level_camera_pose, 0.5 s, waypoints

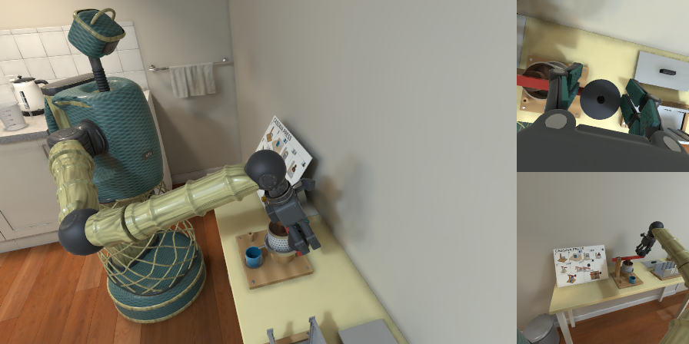R 93 541 552, 40 91 9, 18 1 -98, 74. Camera 767, -2 53 85, 100 4 0
R523635388540591509518501402074

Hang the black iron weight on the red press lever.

R513622386540591509518501402086
